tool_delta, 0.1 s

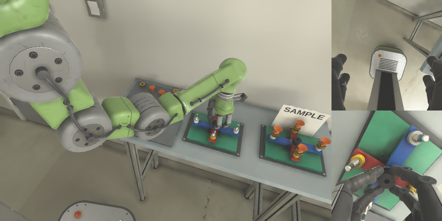R 204 656 532, -1 100 -1, 26 0 -97, 8, tips 18 -12 146, 18 12 147, -18 11 147, -18 -12 146. L -432 552 646, 0 100 0, 100 0 2, 126, tips 18 74 147, 18 -74 147, -18 -74 147, -18 74 147. Base. Camera 721, 0 74 67, 100 0 0

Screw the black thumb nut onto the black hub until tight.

R500500500500500543492t500515492i500477488m500477487r500523488 L500500500 B500500500
